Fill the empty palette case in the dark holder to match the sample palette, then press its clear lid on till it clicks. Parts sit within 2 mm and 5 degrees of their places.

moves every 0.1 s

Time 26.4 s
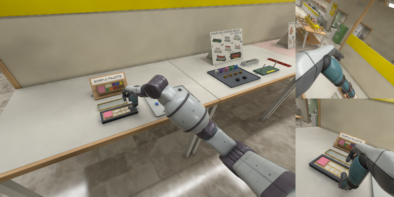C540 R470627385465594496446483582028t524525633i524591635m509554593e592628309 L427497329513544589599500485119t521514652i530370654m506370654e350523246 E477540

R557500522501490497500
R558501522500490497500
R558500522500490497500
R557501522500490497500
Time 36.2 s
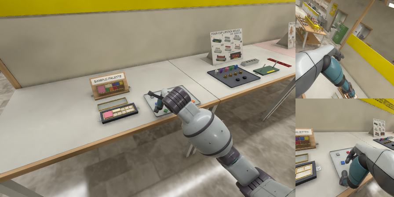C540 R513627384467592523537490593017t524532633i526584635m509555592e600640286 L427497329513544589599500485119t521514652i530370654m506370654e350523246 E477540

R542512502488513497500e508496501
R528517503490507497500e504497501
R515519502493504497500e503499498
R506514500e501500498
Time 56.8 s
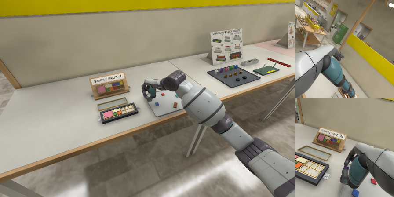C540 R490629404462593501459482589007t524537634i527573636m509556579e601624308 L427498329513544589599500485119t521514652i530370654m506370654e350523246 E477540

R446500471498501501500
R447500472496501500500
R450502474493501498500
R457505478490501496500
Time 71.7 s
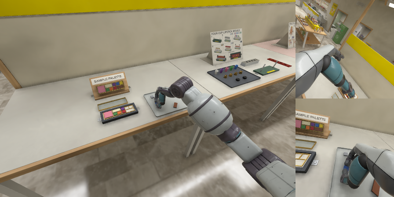C540 R510640401467594496488500599006t524538633i527574635m509554591e607628299 L427498329513544589599500485119t521514652i530370654m506370654e350523246 E477540

R500494500t500507498i501494498m500500496
R498486500501500500500t500507498m500500496
R495477499502500500500m500500496
R484475495505498501500i501494497m500500496
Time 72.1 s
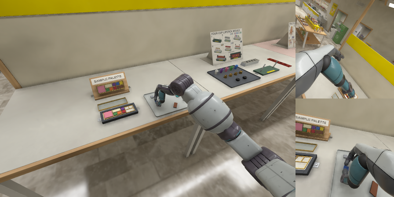C540 R509634401467594497488499599005t524538634i527574636m509554586e607627301 L427497329513544589599500485119t521514652i530370654m506370654e350523246 E477540

R468481490509495503500
R454489487510492503500m500500496
R447495486506490502500
R445499486502489501500m500501497
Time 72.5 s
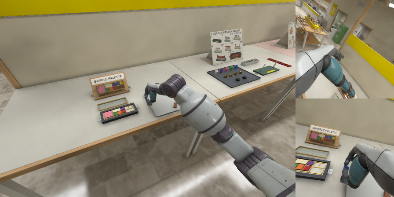C540 R492628396464593504478487597005t524538634i527574636m509554581e599630302 L427497329513544589599500485119t521514652i530370654m506370654e350523246 E477540

R445501486500489500500
R447501488498490499500
R452502490494492498500
R463506492492495497500
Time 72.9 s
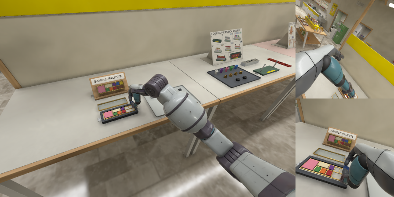C540 R470629390466594496464491593006t524538634i527574636m509555579e584631309 L427497329513544589599500485119t521514652i530370654m506370654e350523246 E477540

R477511495492497496500
R489512498495498497500
R497507500
hold
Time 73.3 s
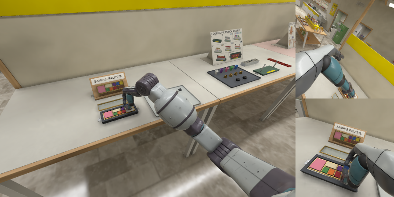C540 R464633389470595487461500592006t524538634i527574636m509555579e577631312 L427498329513544589599500485119t521514652i530370654m506370654e351523246 E477540

R500500500
hold
hold
hold
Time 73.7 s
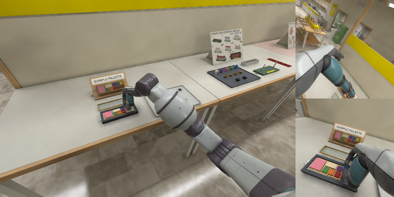C540 R464634389470595488461500592006t524538634i527574636m509555579e577631312 L427498329513544589599500485119t521514652i530370654m506370654e350523246 E477540

R501501500
R500503500499501500500
R500505499
R500504499500501500500
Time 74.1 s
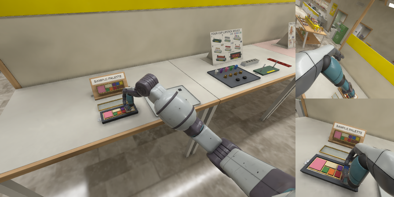C540 R464635389470594487462500592006t524538634i527574636m509555579e577631312 L427498329513544589599500485119t521514652i530370654m506370654e350523246 E477540

R500503500
R500503500
R500504500
R500503500
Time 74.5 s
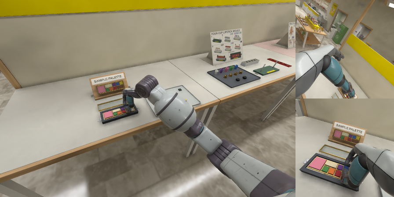C540 R464636388470594487462500593006t524538634i527574636m509555579e577632311 L427498329513544589599500485119t521514652i530370654m506370654e350523246 E477540

R500503500
R500503500
R500503500t502506498m500501499
R500500500
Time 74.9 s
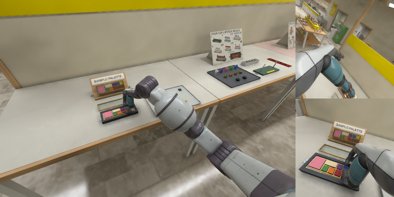C540 R464637389469594488462500593006t524538634i527573636m509556579e577632311 L427497329513544589599500485119t521514652i530370654m506370654e350523246 E477540

hold
hold
hold
hold
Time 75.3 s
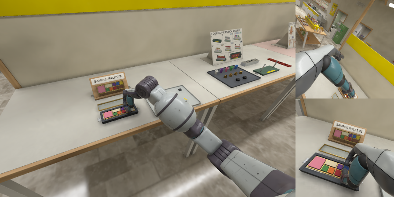C540 R464637389470594488462500593006t524538634i527573636m509556579e577632311 L427498329513544589599500485119t521514652i530370654m506370654e350523246 E477540

hold
R500499500t501504498i501496498
Rt500501500i500499500
Rt500499500i500501500
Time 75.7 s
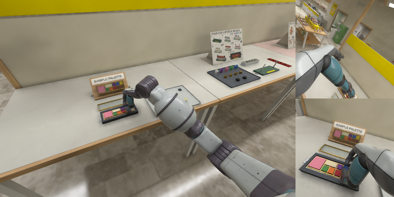C540 R464636389470594488462500593006t524538634i527573636m509556579e577632311 L427498329513544589599500485119t521514652i530370654m506370654e350523246 E477540

R500499500
R500495500t500498500i500502500
R502490500t500497500i499505500m500499505
R509483502502502501500t500494500i499508499m500500507
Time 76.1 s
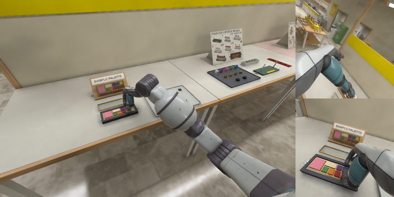C540 R464634389469594488462500593011t524535634i526577636m509555581e578631312 L427498329513544589599500485119t521514652i530370654m506370654e350523246 E477540

R519478503504505502500t500495499i499508499m500500507
R536481505507510504500t500498500m500500507
R551488507510515506500m500499506
R560495509508519506500t500501500m499499505
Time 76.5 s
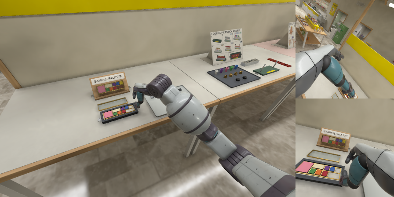C540 R481626392462593504479487597017t524532634i526584635m509555590e588632306 L427498329514544589599500485119t521514652i530370654m506370654e350523246 E477540

R562499510505522504500
R561501511502524503500m500500502
R561501512500526502500
R561501512499527502500e513505481
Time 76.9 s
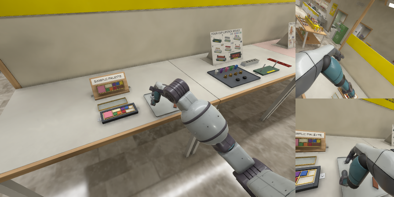C540 R507626398462590520515485598016t524533633i526584635m509555593e599636293 L427498329513544589599500485119t521514652i530370654m506370654e350523246 E477540

R562501512499527501500
R562501512500526501500
R561502512499525501500
R561502512498525501500e504502494
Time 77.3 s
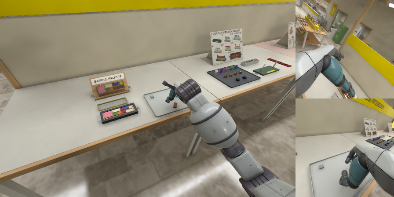C540 R533626404468589531549487586016t524533633i526584635m509555593e602639287 L427498329513544589599500485119t521514652i530370654m506370654e350523246 E477540

R560502513495523500500e504498500
R555506513491519499500e502494508
R546511512488515499500e500493512
R531518508490510499500e500496508
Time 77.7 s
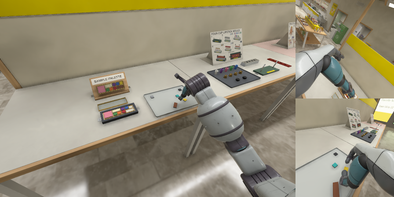C540 R555630409475593527569498572016t524533633i526584635m509555593e604637288 L427498329513544589599500485119t521514652i530370654m506370654e350523246 E477540

R517520505493505499500e500499502
R507516501e500501499
R502507500e500501499
hold
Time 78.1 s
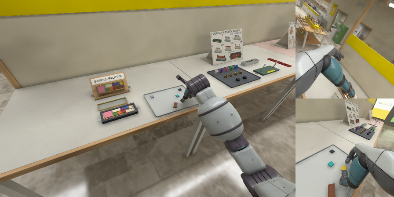C540 R558635409476594524571500570016t524533633i526584635m509555593e604637288 L427497329513544589599500485119t521514652i530370654m506370654e350523246 E477540

hold
hold
R500508504500501500500t500501500i500499500
R500514508t500505500i501495500
R500514508
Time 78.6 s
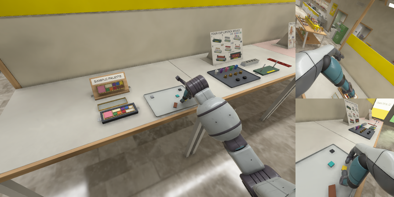C540 R558638411477594524572500570014t524534633i526582635m509555593e603637288 L427497329513544589599500485119t521514652i530370654m506370654e350523246 E477540

R500509505i501495500
R500504502i500495500
Ri500495500
Rt499502500i500495500
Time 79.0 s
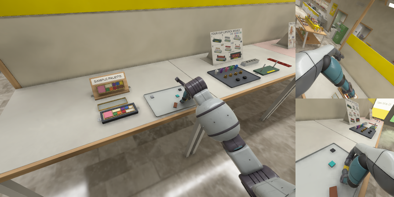C540 R558640412477594524572500570007t524538633i526576635m509555593e602638288 L427497329513544589599500485119t521514652i530370654m506370654e350523246 E477540

Rt500503500i501495500
Rt500499500i500499500
Rt500502498i500498498m500500499
R500500500t501504497i501497497m500499496
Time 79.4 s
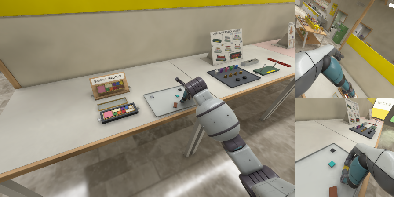C540 R558640412477594524572500570006t524538634i527574635m509555593e602638288 L427497329513544589599500485119t521514652i530370654m506370654e350523246 E477540

R500496500t501506498i501496498
R499490500t501505498m500500496
R494482498501498500500t501506498i501494498m500500496
R485476496503496500500m500500496e501496505
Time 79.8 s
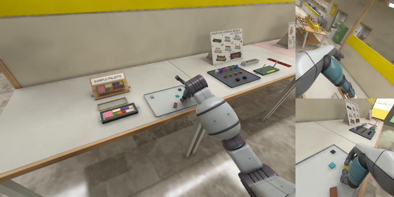C540 R557636412476594524571500571005t524538633i527574635m509554587e602637289 L427497329513544589599500485119t521514652i530370654m506370654e350523246 E477540

R470478492508491500500m500500496e502500498
R456484489512486500500e502505489
R447493486511481500500m500500496e501506488
R444497487507477499500e501503494
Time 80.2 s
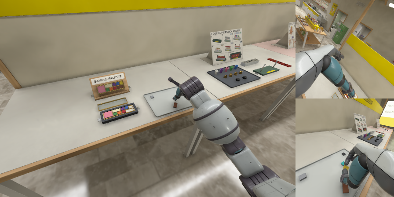C540 R540629408472590532556489582005t524538633i527574635m509554583e603638287 L427498329513544589599500485119t521514652i530370654m506370654e350523246 E477540

R443501487503475499500m500500497e501499501
R443500489502474499500m500501498e501495508
R444500489501474499500e500493512
R444501488500474498500
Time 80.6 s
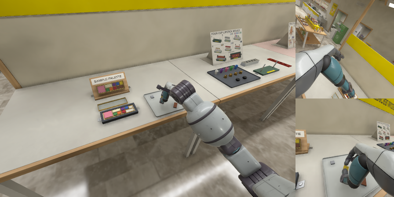C540 R515629402465591523523484596006t524538633i527574636m509555580e602636290 L427498329513544589599500485119t521514652i530370654m506370654e350523246 E477540

R443500489500473498500
R443500489500473499500
R442500489499475499500
R442500489498476498500
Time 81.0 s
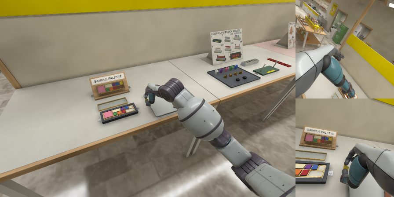C540 R491629396462592509486484598006t524538633i527574636m509555579e597633300 L427498329513544589599500485119t521514652i530370654m506370654e350523246 E477540

R446501490494480497500
R453504492491484496500
R466508495490489496500
R478511497492493497500
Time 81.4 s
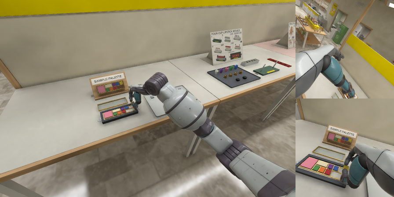C540 R472631392468594491463496593006t524538633i527574636m509555579e585629311 L427498329513544589599500485119t521514652i530370654m506370654e351523246 E477540

R490509499
R497505499
hold
R500500500
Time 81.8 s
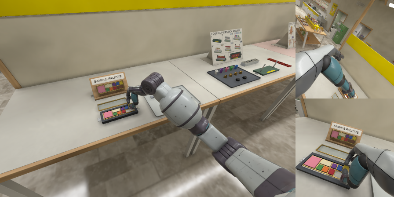C540 R469634391469594487460500592006t524538633i527574636m509555579e582629312 L427498329513544589599500485119t521514652i530370654m506370654e350523246 E477540

hold
hold
R500501500
R501503500499501500500
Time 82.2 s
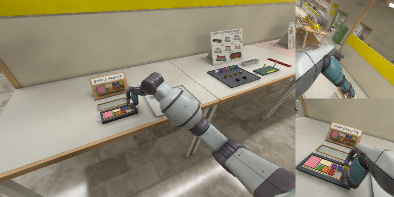C540 R469634391469594487460500592006t524538633i527574636m509555579e582629312 L427498329513544589599500485119t521514652i530370654m506370654e350523246 E477540

R500504500499502500500
R500504500
R500504500
R500503501
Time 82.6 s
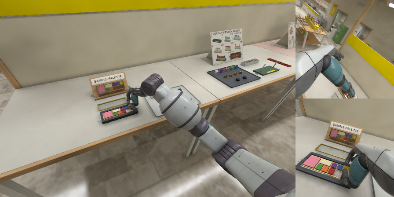C540 R470636391469594487462500592006t524538633i527574636m509555579e582630311 L427498329513544589599500485119t521514652i530370654m506370654e350523246 E477540

R500503500
R500502500
R500503500
R500502500
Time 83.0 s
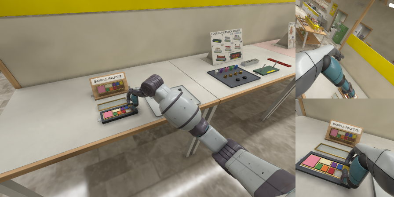C540 R469637391469594487462500592006t524538633i527574635m509555579e582630311 L427498329513544589599500485119t521514652i530370654m506370654e350523246 E477540

R500503500
hold
hold
hold
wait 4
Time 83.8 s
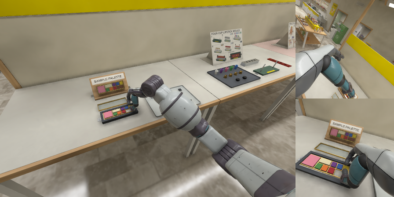C540 R470637391469594487462500592006t524538633i527574636m509555579e582631311 L427498329513544589599500485119t521514652i530370654m506370654e350523246 E477540

hold
Rt501505499i501495498
R499499500t500502499i500498499
Rt500499500i500501500
R500499500
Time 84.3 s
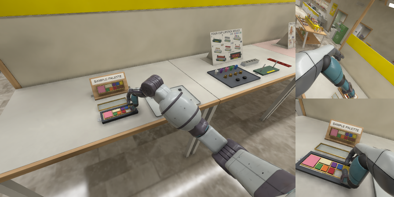C540 R469637391469594487462500592006t524538633i527574635m509555579e582630311 L427498329513544589599500485119t521514652i530370654m506370654e350523246 E477540

R501496500t500499500i500502500
R502491500501500500500t500497500i499505500m500499504
R506483500502499501500t500494501i499508500m500499508
R514478501504497501500t500495500i499507500m500499509
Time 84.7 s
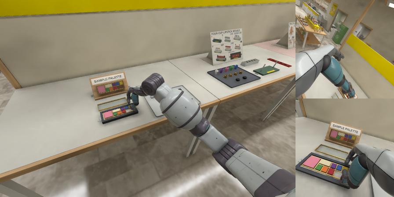C540 R470633391469594488461499592012t524535634i526579636m509554584e583630311 L427498329513544589599500485119t521514652i530370654m506370654e350523246 E477540

R530480502508492503500t500498500m500500508
R544487503512487504500
R553495503510482502500m500501503
R556499505506480499500
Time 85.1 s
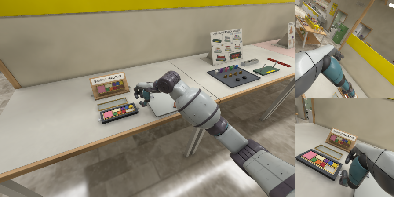C540 R486627393467594496446485583016t524533634i526583636m509554592e601625308 L427498329514544589599500485119t521514652i530370654m506370654e350523246 E477540

R557500507503478497500m500500501
R556501507501477495500
R556499507501477495500
R556499506500478495500
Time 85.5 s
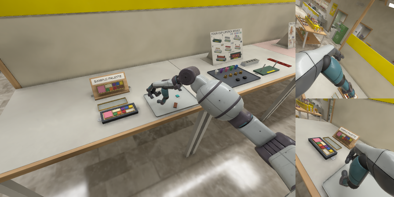C540 R510627395476597491422486561016t524533634i526583636m509554593e619612307 L427498329513544589599500485119t521514652i530370654m506370654e350523246 E477540

R557500506499478495500
R556502507496480495500
R550507507491483495500
R541512507488487496500
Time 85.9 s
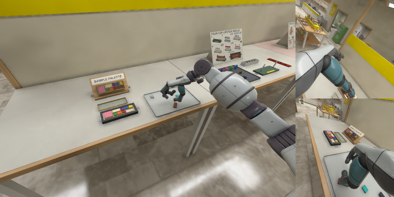C540 R533628398486597481407494537016t524533634i526583636m509554593e624603310 L427498329513544589599500485119t521514652i530370654m506370654e350523246 E477540

R526517505489492497500
R514519503493496498500
R505514501
R502506500
